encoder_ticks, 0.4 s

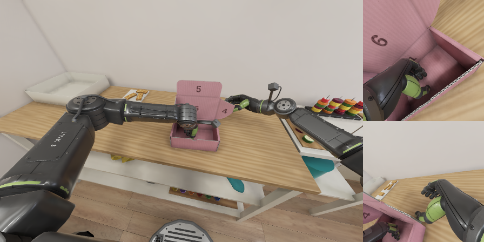R joints 72 49 -72 79 120 -32 26, 619 -144 139, -2 88 -47, 100 3 0, 52, tips 15 14 124, 21 81 125, 4 81 126, -13 81 122, -28 83 109. L joints 88 22 -98 100 58 -74 79, 492 11 21, -13 0 -99, -99 11 13, 26, tips 15 -28 124, 21 -69 126, 4 -68 126, -13 -67 122, -27 -69 109. Torso joints 382. Base. Head 8 43. Camera 102 12 496, 72 10 -68, 14 -99 0
2863,2608,1225,2951,3411,1681,2341,52,15,14,124,21,81,125,4,81,126,-13,81,122,-28,83,109,3055,2293,935,3191,2707,1202,2951,26,15,-28,124,21,-69,126,4,-68,126,-13,-67,122,-27,-69,109,382,0,0,2048,2138,2537

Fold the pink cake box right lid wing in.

2876,2683,1152,3105,3363,1776,2436,53,15,12,124,21,80,125,4,81,126,-13,82,121,-28,83,109,3042,2288,926,3176,2712,1208,2942,38,15,-28,125,22,-85,127,4,-76,129,-13,-67,122,-27,-69,109,381,0,0,2048,2137,2537
